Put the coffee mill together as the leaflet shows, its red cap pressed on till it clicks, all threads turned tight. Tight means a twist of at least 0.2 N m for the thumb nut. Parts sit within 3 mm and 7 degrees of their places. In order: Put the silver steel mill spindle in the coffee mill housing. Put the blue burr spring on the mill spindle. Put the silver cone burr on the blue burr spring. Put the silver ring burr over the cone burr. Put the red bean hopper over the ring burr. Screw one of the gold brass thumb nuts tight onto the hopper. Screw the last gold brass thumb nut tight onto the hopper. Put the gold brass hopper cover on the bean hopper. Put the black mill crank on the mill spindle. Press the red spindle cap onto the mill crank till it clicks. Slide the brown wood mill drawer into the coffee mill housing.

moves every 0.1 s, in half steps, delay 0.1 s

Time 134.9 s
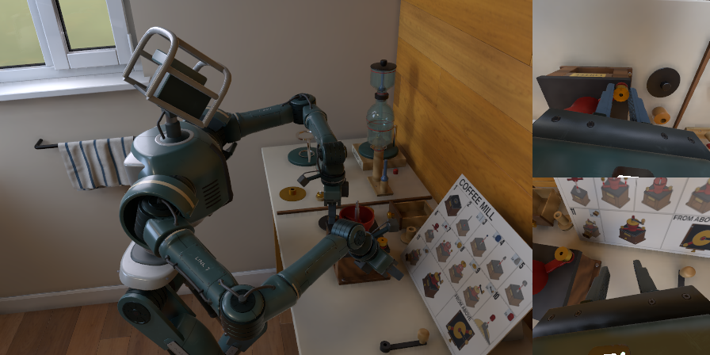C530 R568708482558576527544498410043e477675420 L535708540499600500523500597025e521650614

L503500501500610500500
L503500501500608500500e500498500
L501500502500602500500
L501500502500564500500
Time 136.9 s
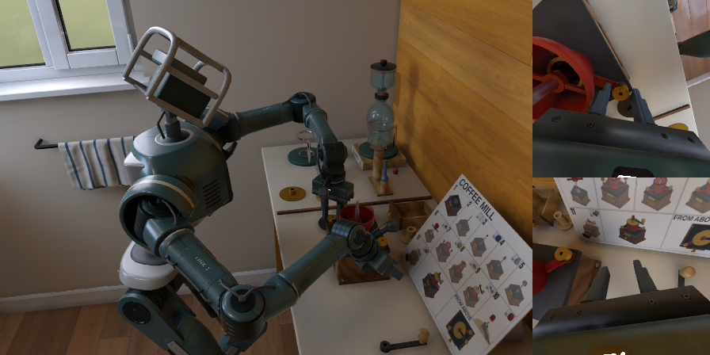C530 R568708482558577527544498410043e477675420 L535708540499600501415498553035e521648614

L500500500500392500500e499490498
L500500500500390500500
L502498499502390499500
L500500500500390500500
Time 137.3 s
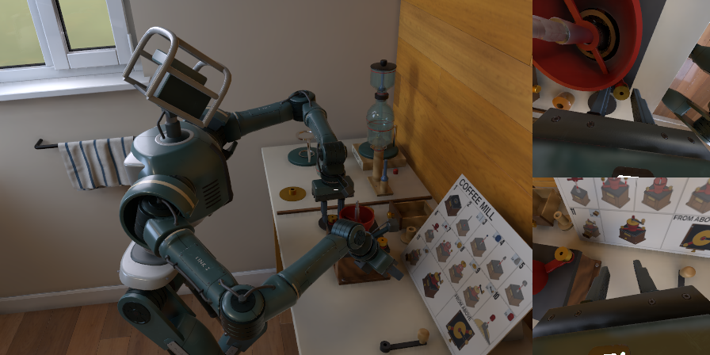C530 R568708482558577527544498410043e477675420 L535708540499600501406499466035e521647613

L500500500500392500500
L500500500500392500500
L500500500502390499500e499488498
L500500500502390499500
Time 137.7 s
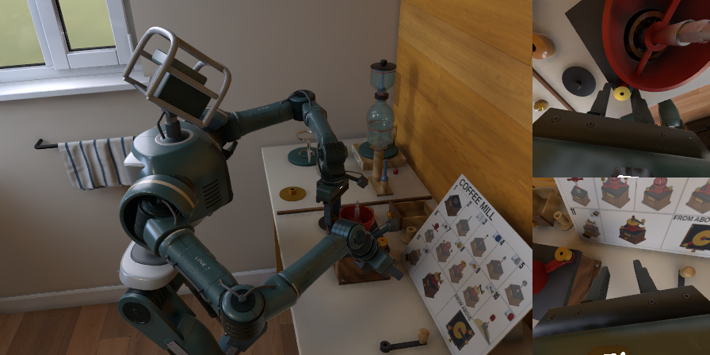C530 R568708482558577527544498410043e477675420 L535708540499600501450500413035e521646614

L500500500500392500500
L500500500499392498500
L500500500502390499500
L500500500500390500500e500488494
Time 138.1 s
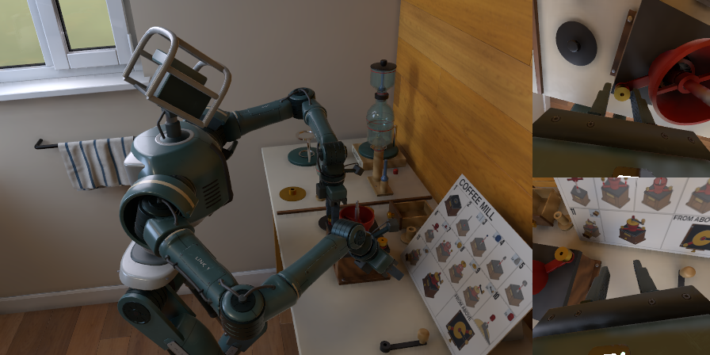C530 R568708482558577527544498410043e477675420 L535708540499600501528501404035e521645613

L500500500500390500500
L500498500500390500500
L500500500500406500480
L500500500500480500500
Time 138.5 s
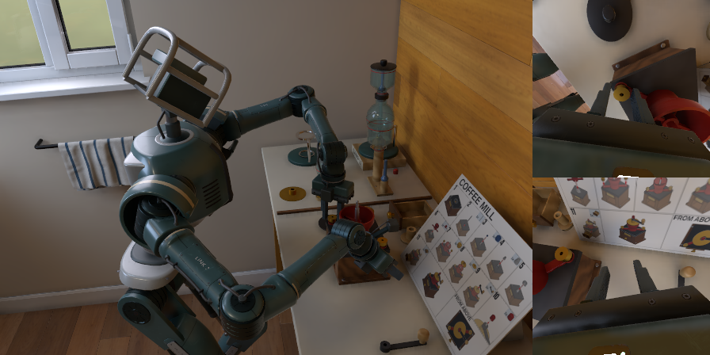C530 R568708482558577527544498410043e477675420 L535708540499600500588501453035e520643613

L500500500500562500500
L498500501500602500500
L498500501500610500500e501504497
L498500501500610500500
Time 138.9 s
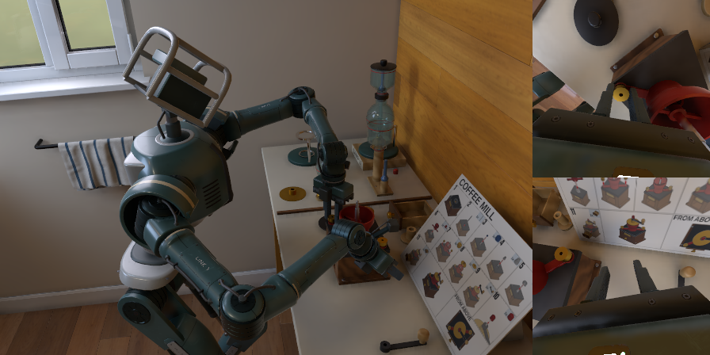C530 R568708482558577527544498410043e477675420 L535708540499600500553501415026e521644613

L498500501501610502500
L496500501501610502500
L496500501500610500500
L497500503500610500500
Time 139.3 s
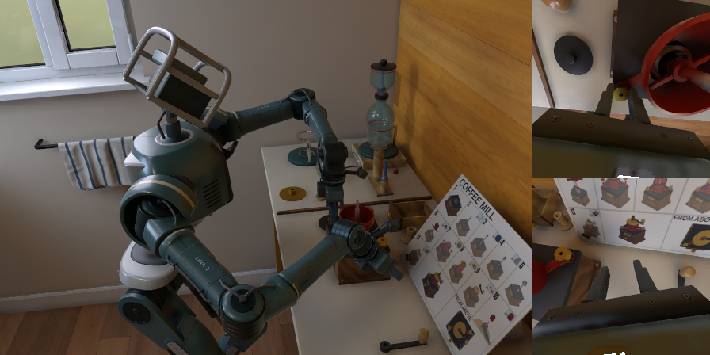C530 R568708482558577527544498410043e477675420 L535708540500600500476500403026e521645613

L497500503501610502500e500502500
L497500503501610502500
L497500503501610502500
L498500505501610502500
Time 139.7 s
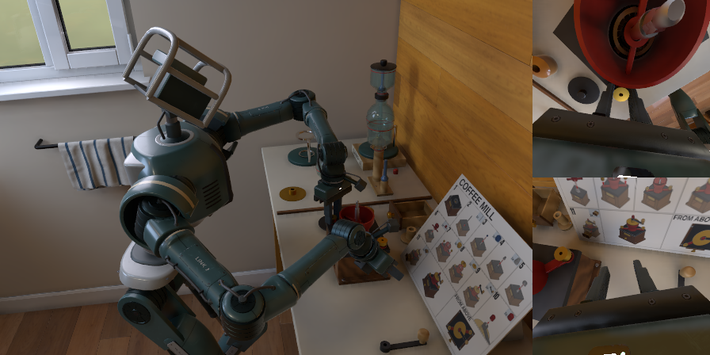C530 R568708482558577527544498410043e477675420 L535708540499600500419500442026e521646613

L498500505501610502500
L500500504500610500500
L499502503500610500500e500500500
L499502503500610500500
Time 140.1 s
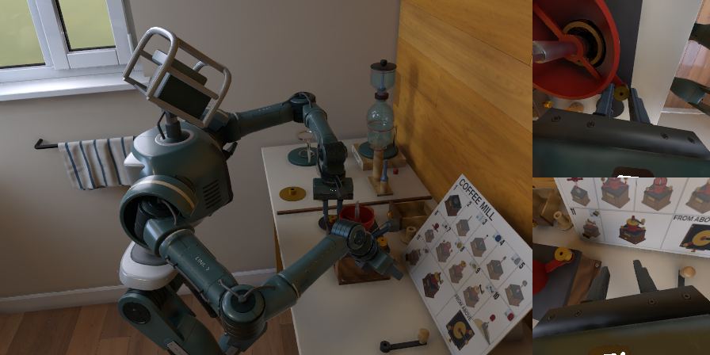C530 R568708482558576527544498410043e477675420 L535708540499600500404499528025e521648614

L499502503500610500500
L499502503500610500500
L499500503500610500500
L499502503500610500500
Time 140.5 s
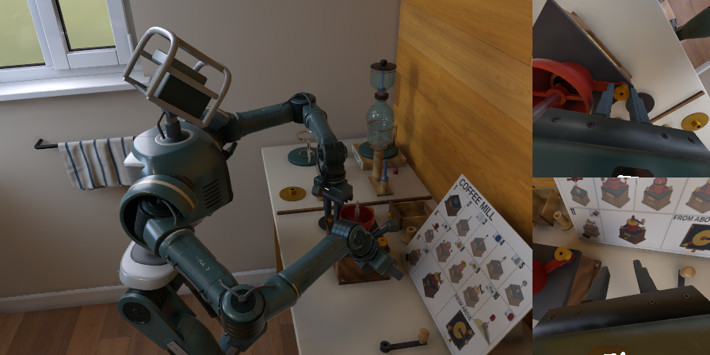C530 R568708482558577527544498410043e477675420 L535708540499600500445499584025e521649614

L499502503500610500500
L499502503501610502500e500498500
L499502503501610502500
L499502503500610500500
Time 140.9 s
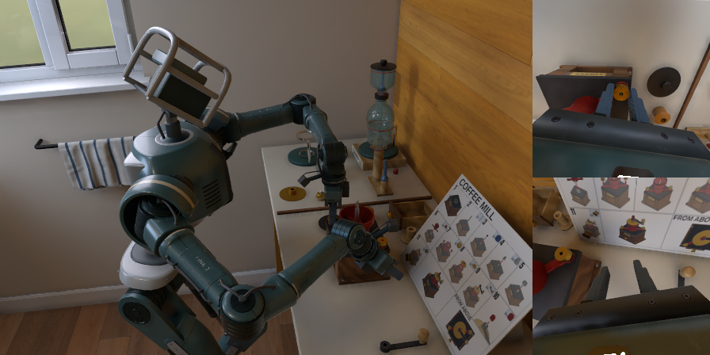C530 R568708482558576527544498410043e477675420 L535708540499600500522500597025e521650614

L499502503500610500500
L500500500500496500500
hold
hold
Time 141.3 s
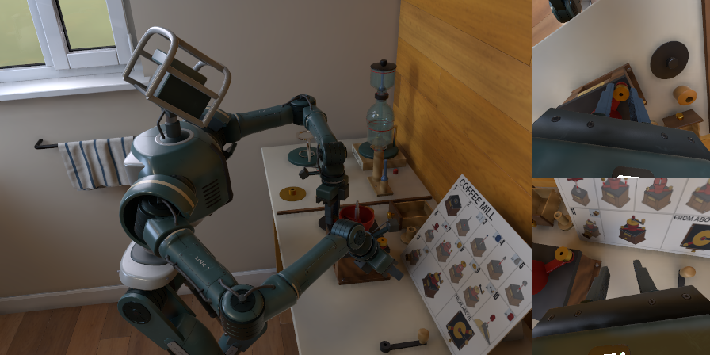C530 R568708482558577527544498410043e477675420 L535708540499600500550500587026e521651614

hold
hold
L500500500500514500500
L500500500500526500500
L500500500500530500500
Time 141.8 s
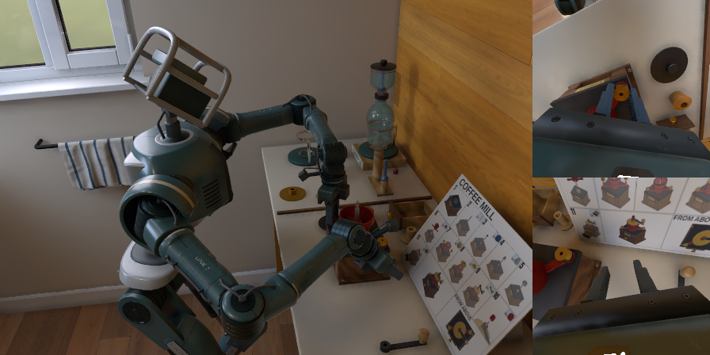C530 R568708482558577527544498410043e477675420 L535708540499600500551500586026e521651614

L500500500500526500500
L500500500500516500500
hold
hold
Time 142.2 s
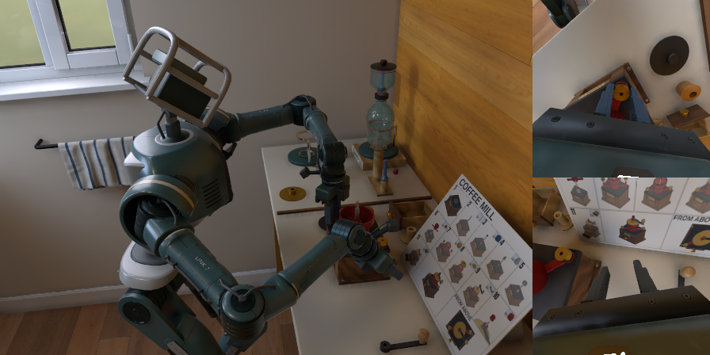C530 R568708482558577527544498410043e477675420 L535708540499600500565500576026e521651614

L500500500500510500500
L500500500500520500500
L500500500500522500500
L500500500500516500500
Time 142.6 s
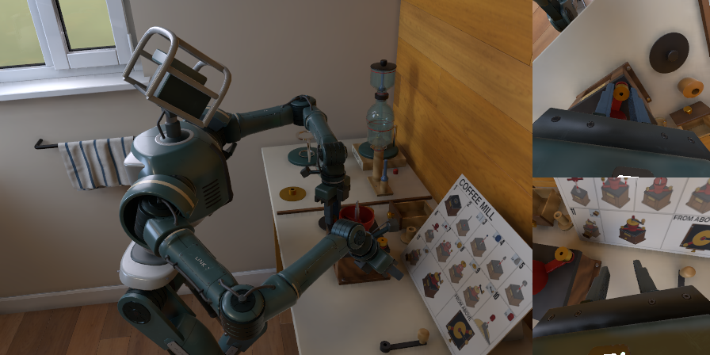C530 R568708482558577527544498410043e477675420 L535708540499600500571500570026e521651614

L500500500500510500500
hold
hold
L500500500500514500500
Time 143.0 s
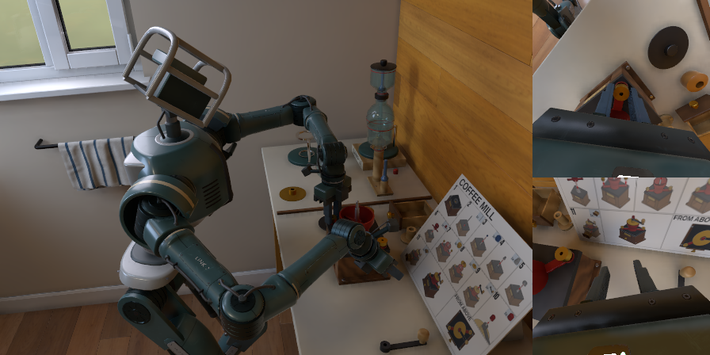C530 R568708482558577527544498410043e477675420 L535708540499600500575500566026e521651614

L500500500500528500500
L500500500500530500500
L500500500500524500500
L500500500500514500500
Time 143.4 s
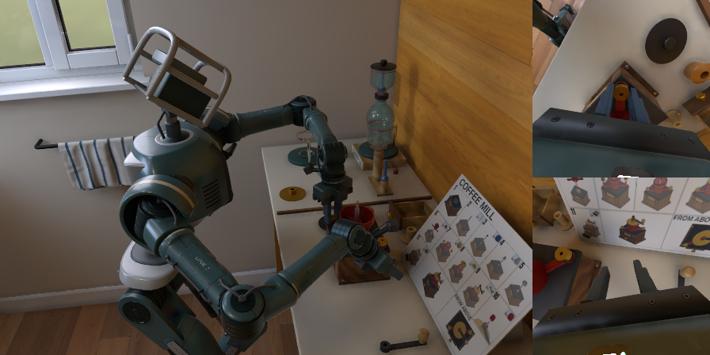C530 R568708482558577527544498410043e477675420 L535708540499600500584501554026e521651614

hold
hold
L500500500500460500510e499490503
L500500500500418500500
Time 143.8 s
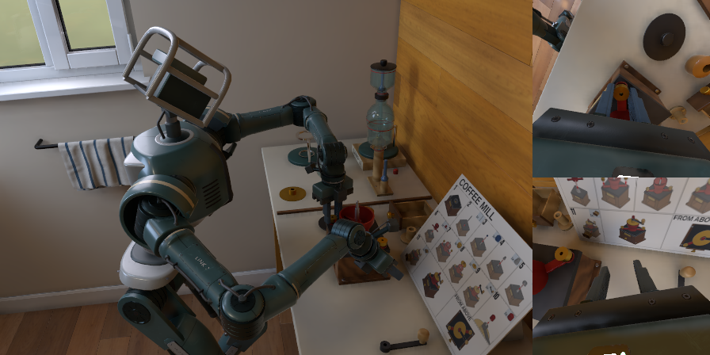C530 R568708482558577527544498410043e477675420 L535708540499600500587501549025e521651614

L500500500500400500500
L500500500500400500500
L500500500500400500500
L500500500500400500500
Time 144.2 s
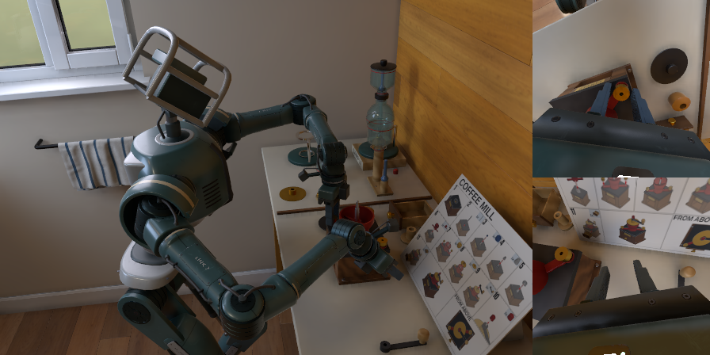C530 R568708482558577527544498410043e477674420 L535708540499600500539500592035e521650614

L500500500500400500500e499492503
L500500500500410500480
L500500500500460500500
L500500500500512500500
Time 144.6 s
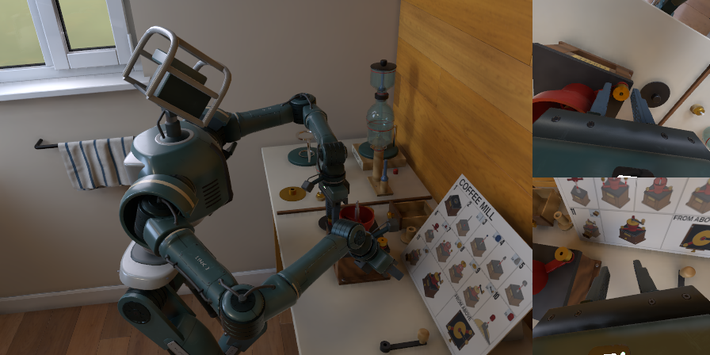C530 R568708482558576527544498410043e477674420 L535708540499600500469500595034e521649614

L500500500500522500500
L500500500500512500500
hold
hold
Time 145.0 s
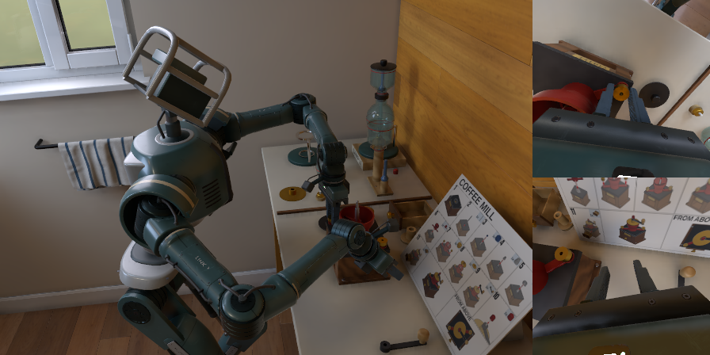C530 R568708482558577527544498410043e477674420 L535708540499600500475499597026e521649614

hold
hold
L500500500500514500500
L500500500500528500500
L500500500500530500500
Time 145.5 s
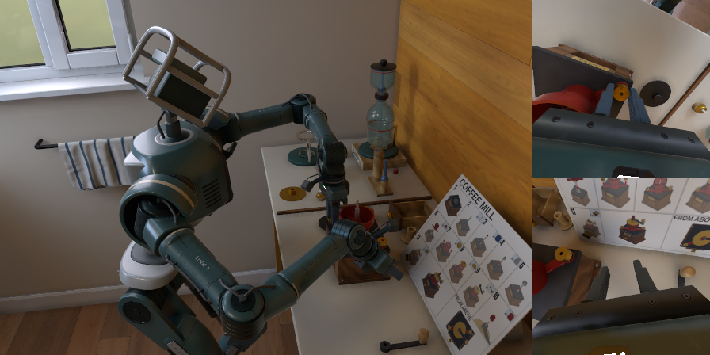C530 R568708482558577527544498410043e477674420 L535708540499600500485500599026e521650614

L500500500500524500500
L500500500500514500500
hold
hold
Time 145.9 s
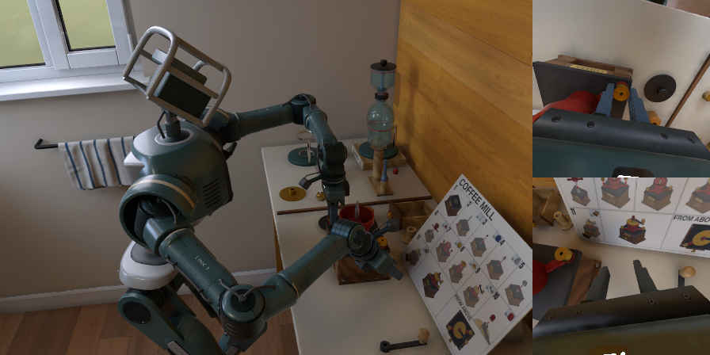C530 R568708482558577527544498410043e477674420 L535708540499600500496500600025e521650614

L500500500500500500517
hold
hold
hold
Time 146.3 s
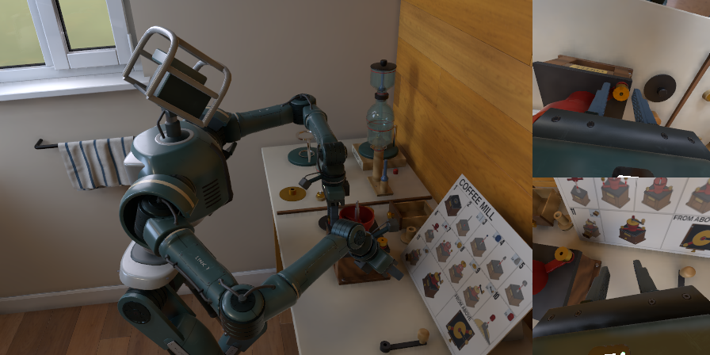C530 R568708482558577527544498410043e477674420 L535708540499600500496500600042e521650614

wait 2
L500500500500500500460
L500500500500500500460
L500500500500500500462
hold
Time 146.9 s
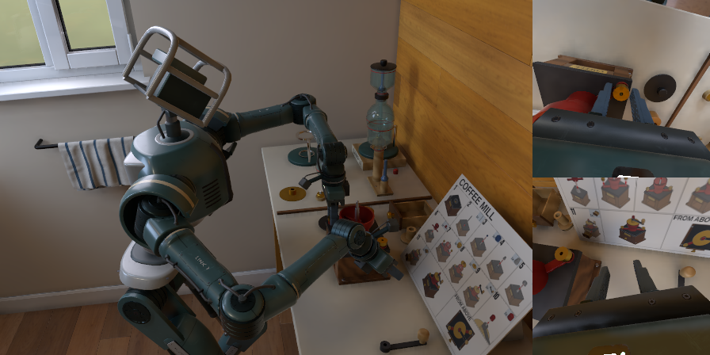C530 R568708482558577527544498410043e477674420 L535708540499600500496500600028e521650614

hold
hold
L500500500500510500500
L500500500500526500500
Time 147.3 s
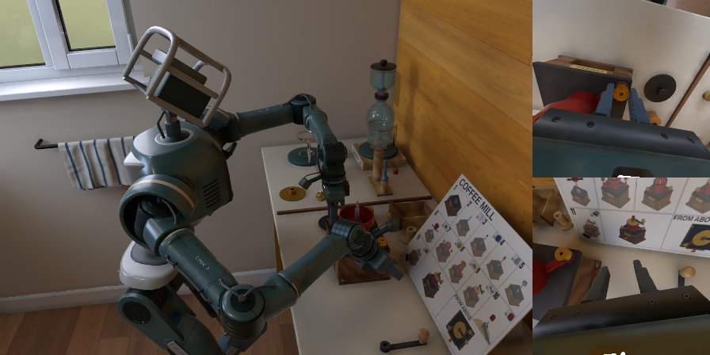C530 R568708482558577527544498410043e477674420 L535708540499600500498500600025e521650614

L500500500500540500500
L500500500500544500500
L500500500500534500500
L500500500500518500500
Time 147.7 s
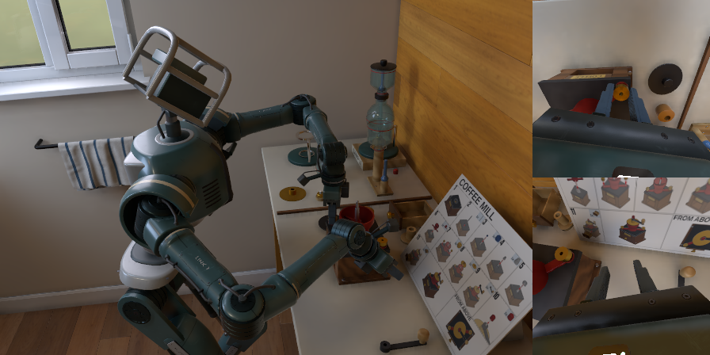C530 R568708482558577527544498410043e477674420 L535708540499600500523500597026e521650614

hold
hold
L500500500500510500500
L500500500500520500500
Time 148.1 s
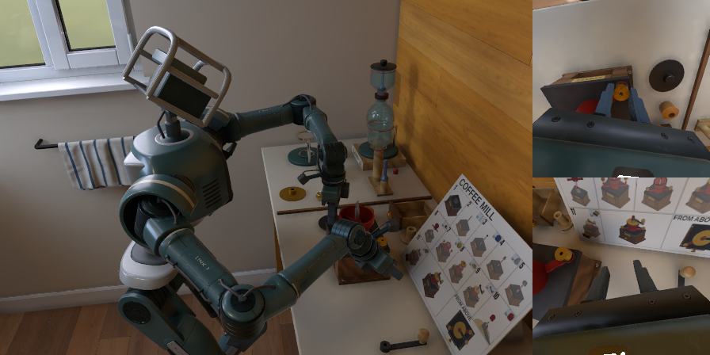C530 R568708482558577527544498410043e477674420 L535708540499600500530500595026e521650614

L500500500500516500500
hold
hold
L500500500500514500500
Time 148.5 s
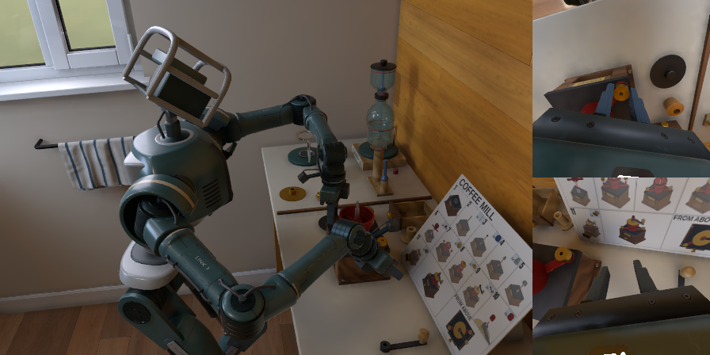C530 R568708482558577527544498410043e477674420 L535708540499600500536500593026e521651614

L500500500500526500500
L500500500500520500500
hold
hold
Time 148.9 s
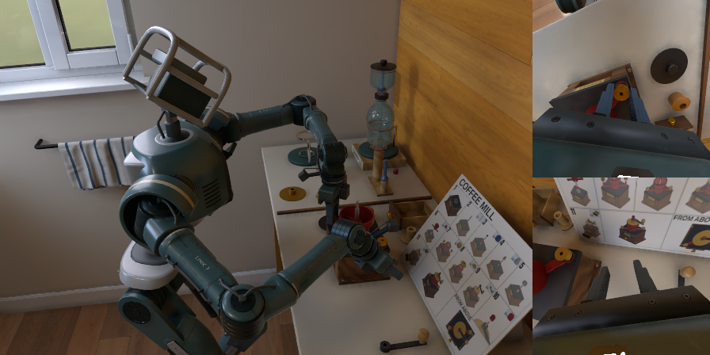C530 R568708482558577527544498410043e477674420 L535708540499600500547500588025e521651614

L500500500500508500500
L500500500500514500500
L500500500500512500500
hold
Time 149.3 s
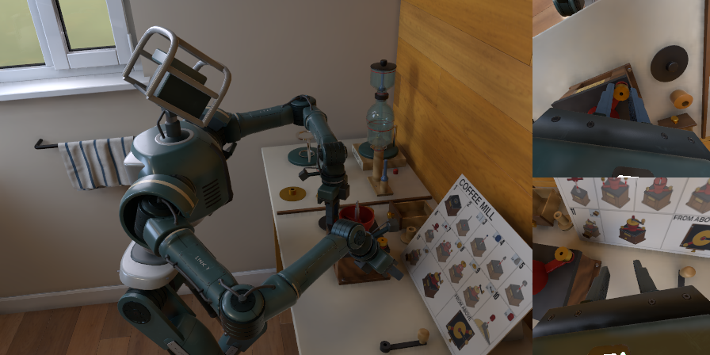C530 R568708482558577527544498410043e477674420 L535708540499600500552500585026e521651614

hold
L500500500500502500517
hold
hold
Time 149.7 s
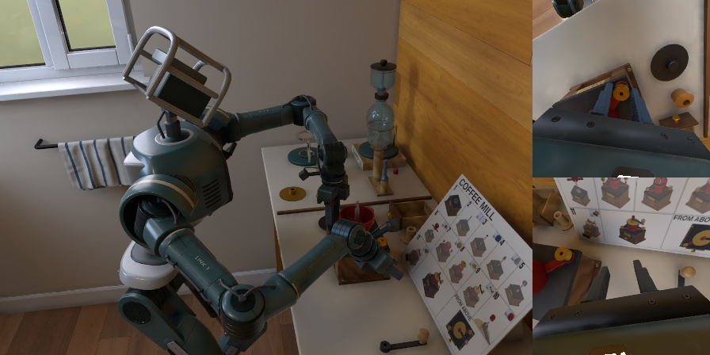C530 R568708482558577527544498410043e477674420 L535708540499600500553500585035e521651614

hold
hold
hold
L498482501
L499460503e497472499
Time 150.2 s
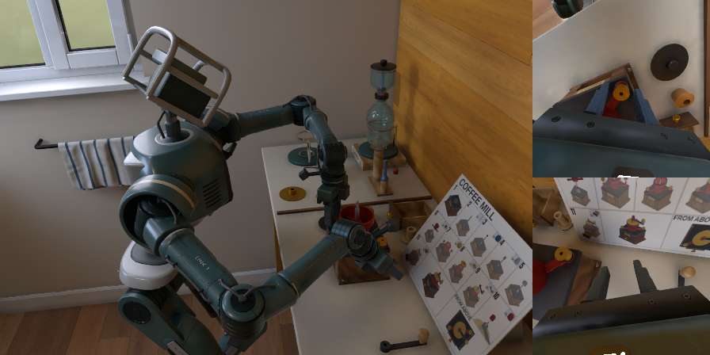C530 R568708482558577527544498410043e477674420 L535708540499600500553500585042e521651614

L501446502
L502440499
L500432500
L500428500
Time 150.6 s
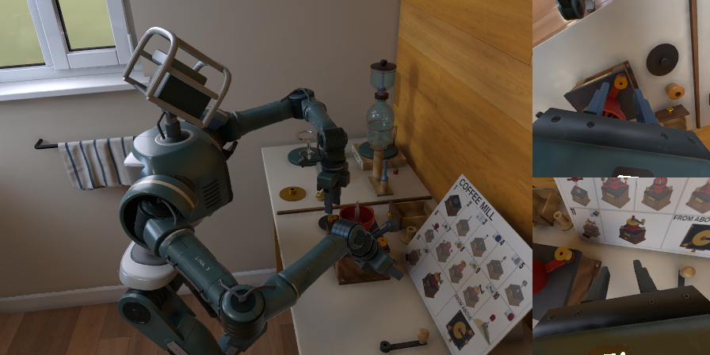C530 R568708482558577527544498410043e477675420 L535696540499600500553500585042e521645614

L500440500
L500458500
L500478500
L499492498
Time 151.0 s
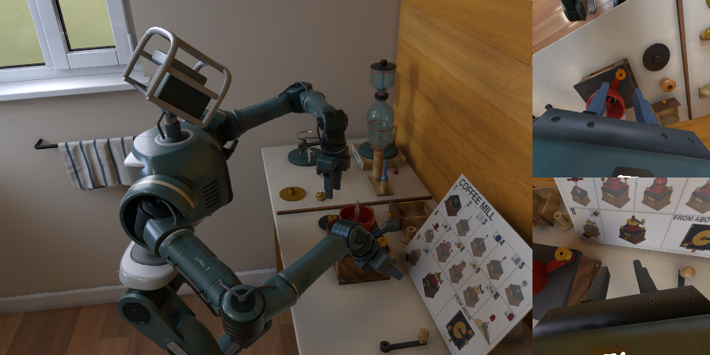C530 R568708482558576527544498410043e477675420 L535685540499600500553500585042e520640613

hold
hold
hold
B503505500
B508514499
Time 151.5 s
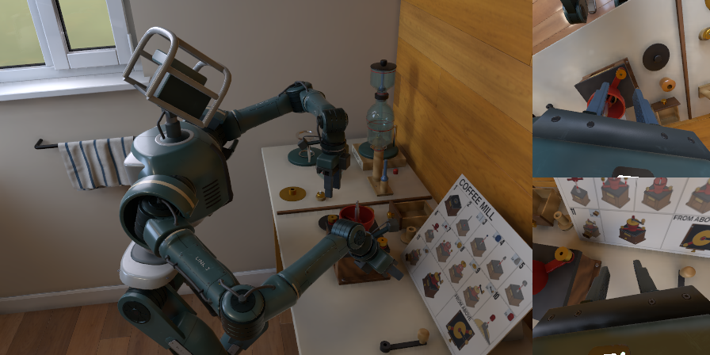C530 R568708482558576527544498410043e477675420 L535684540499600500553500585042e520639613

B513522499
B515524499
B514522499
B509515499
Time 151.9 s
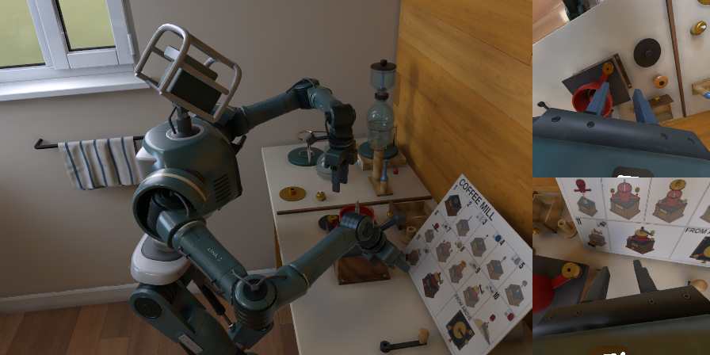C530 R575708490558577527544498410043e485675429 L543685549499600500554500584042e528639621

hold
hold
hold
hold
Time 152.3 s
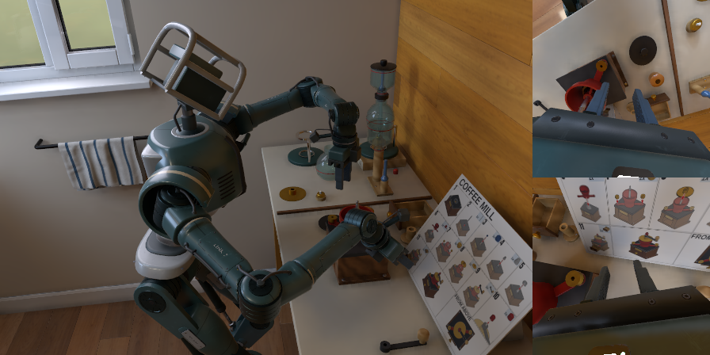C530 R576708491558576527544498410043e486675430 L544684550499600500554500584042e529639623

hold
hold
L489506522501494502507
L479514545501490504500
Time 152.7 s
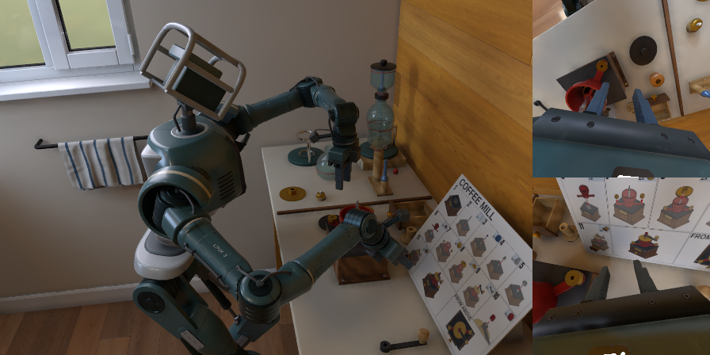C530 R576708491558576527544498410043e486675430 L543685551499600501553500585046e528639624

L470520570503484507500
L463526584504480509500
L459530590506478509500
L457532593506478509500
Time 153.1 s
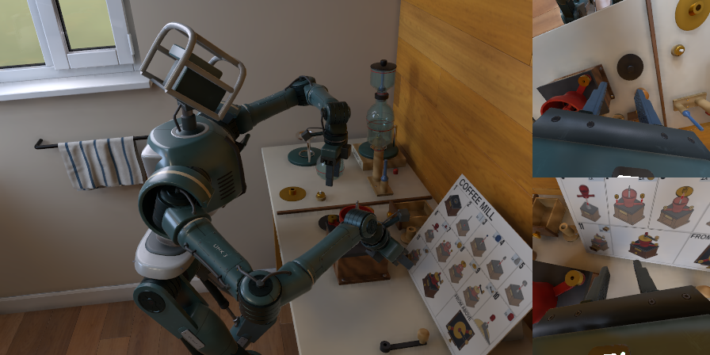C530 R576708491558576527544498410043e486675430 L537689566494600502542501591049e524642635

L457536593504478509500
L459538590502478510500e437520579
L460538589502478510500
L460536587504480509500
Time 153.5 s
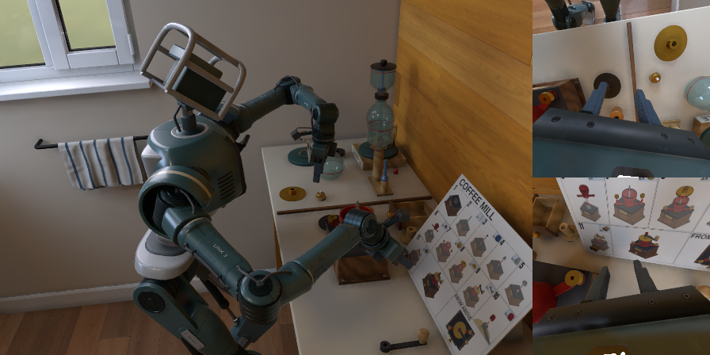C530 R576708491558577527544498410043e486675430 L528697585487599503527501596049e513647653

L458538588504480509500
L459540590502478510500
L460542589501478508500
L461544585501480508500
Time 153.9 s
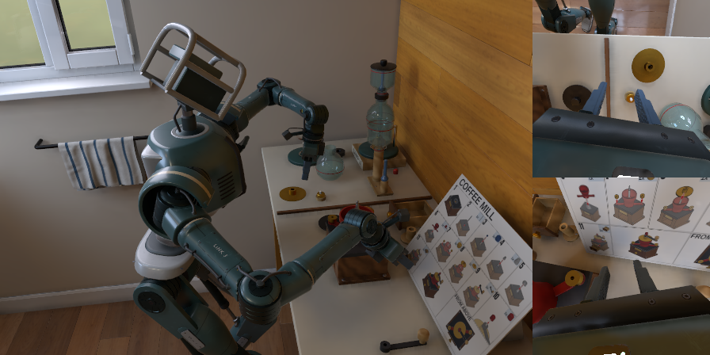C530 R576708491558576527544498410043e486675430 L519705604480598501511501599049e495653667

L459548581501482508500
L462552576501482508500
L467552552502488506500
L474548528501494504500
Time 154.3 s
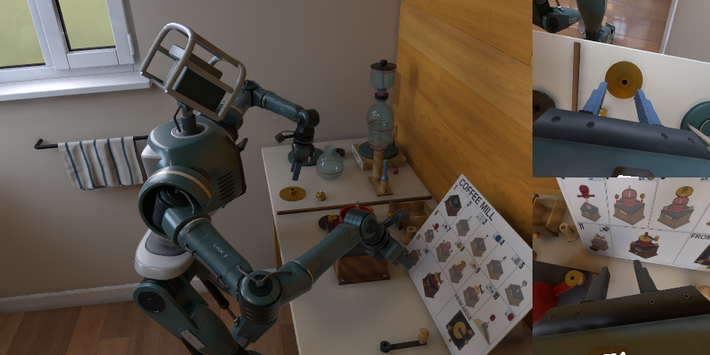C530 R576708491558576527544498410043e486675430 L510717621474597498497501600049e471656676

L484532509
L494514502
L500504500
hold
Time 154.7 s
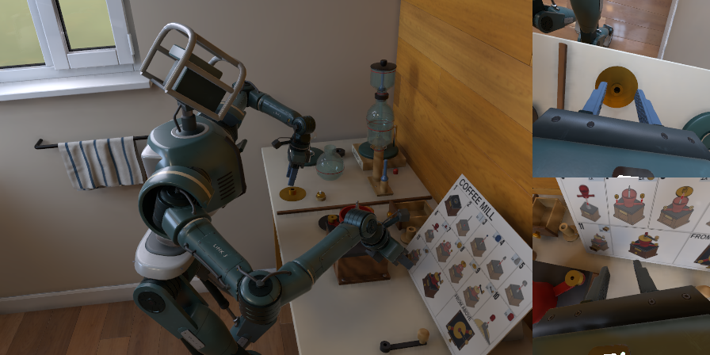C530 R576708491558577527544498410043e486675430 L507722623474596498496500600049e470657676

hold
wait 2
L498518494500498500500
L499538492
L497544493
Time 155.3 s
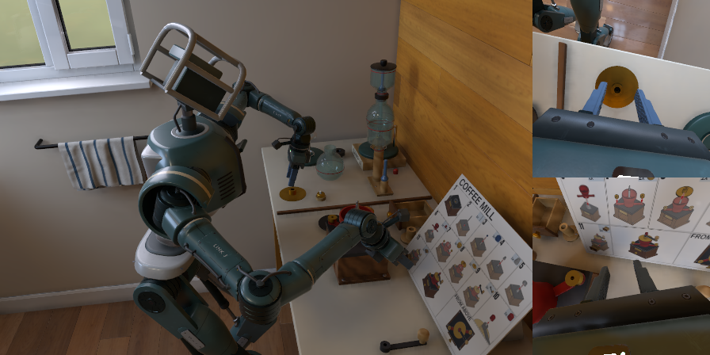C530 R576708491558576527544498410043e486675430 L507723622474596498495500600049e470657676

L499538496
L499526498
L502512499
hold
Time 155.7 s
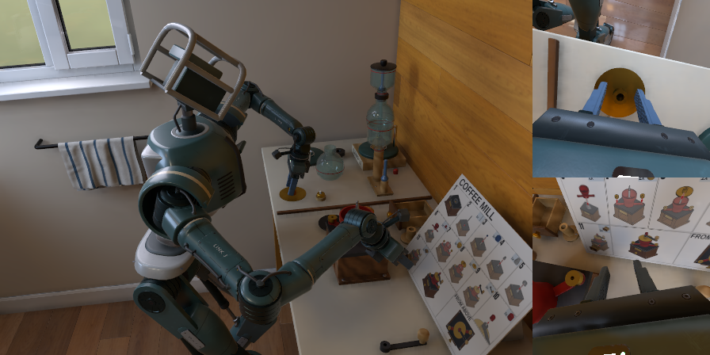C530 R576708491558577527544498410043e486675430 L507731621473596498495500600049e473657675

L500500500
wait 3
L500500500500500500466
hold
hold
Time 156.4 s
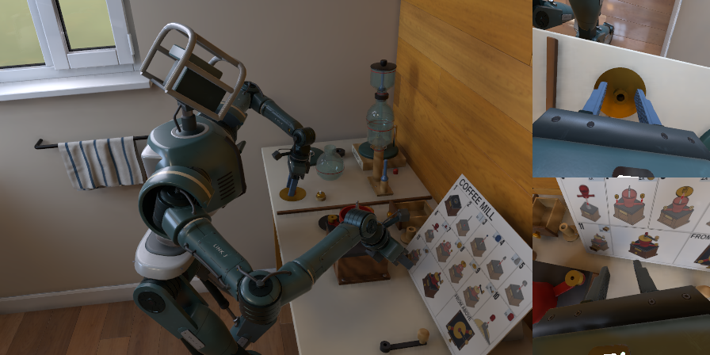C530 R576708491558577527544498410043e486675430 L507731621474596498495500600048e473657675

hold
hold
hold
hold
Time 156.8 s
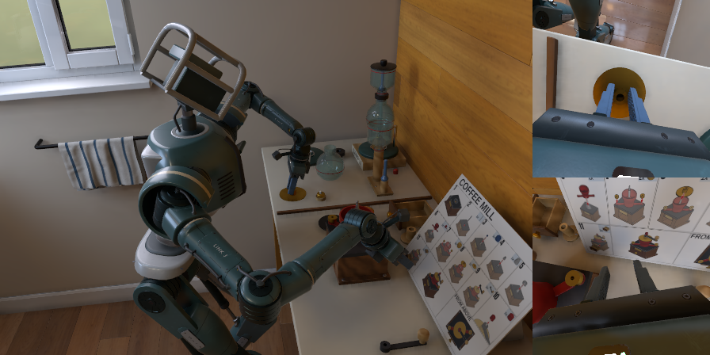C530 R576708491558577527544498410043e486675430 L507731621474596498495500600025e473657675

hold
L500478500
L501452497500498500500
L506434487500492500500
L509428475500486500500
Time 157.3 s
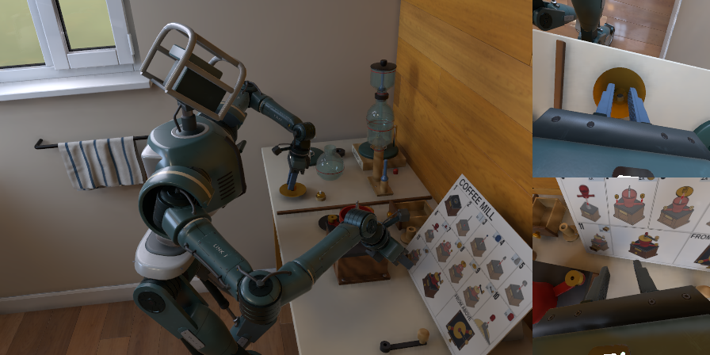C530 R576708491558576527544498410043e486675430 L507725620474597498494500600025e472657676

L517418461500478500500
L521412451500470500500
L523410445501466502500
L523410445499466503500e553480483
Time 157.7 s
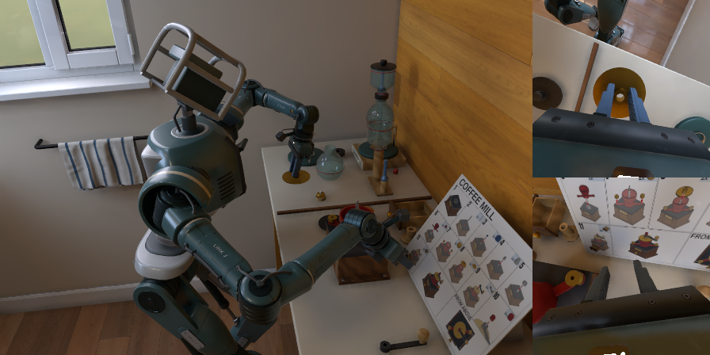C530 R576708491558577527544498410043e486675430 L511707612475597494476500597025e477656674

Re500494500 L524412443498466501500e556472478
L527416438500462500500e559470474
L530424430500456500500e564468466
L533432422500452500500
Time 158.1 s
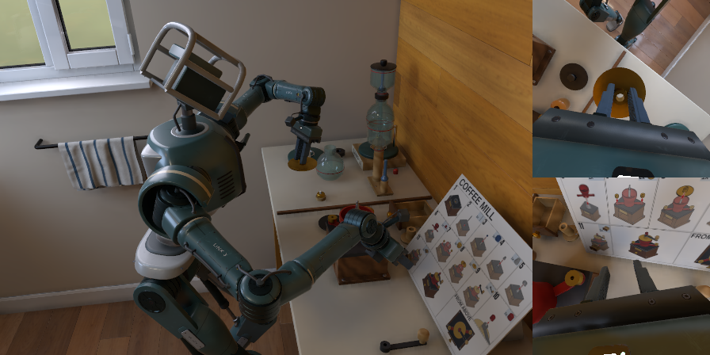C530 R576708491558577527544498410043e486674430 L517689599477597488450499587025e489651670

L537444414500448500500
L541456408500444500500
L543466403498440501500
L545476402497438499500
